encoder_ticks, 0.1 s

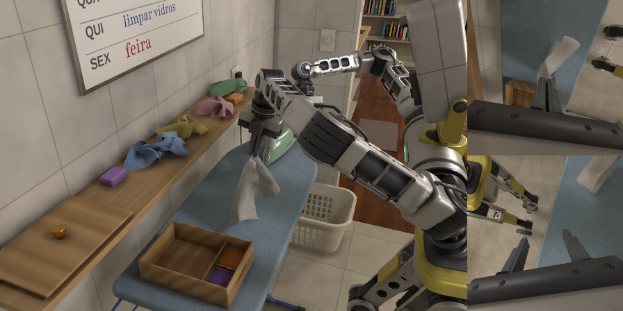R joints 129 56 -123 100 -39 81 -81, 394 -206 1078, -21 48 -85, 91 40 0, 61. L joints 126 17 -108 80 -65 84 143, 497 52 1132, 19 -1 -98, -98 10 -19, 2. Torso joints 406. Base. Camera 236 941 1653, 30 -81 -50, -94 -33 -2
3514,2690,646,3181,1606,2972,1132,61,3476,2239,820,2959,1313,3002,3673,2,406,0,0,2048

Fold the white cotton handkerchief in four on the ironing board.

3488,2714,650,3186,1630,2906,1171,61,3493,2231,839,2913,1353,3065,3646,5,406,0,0,2048
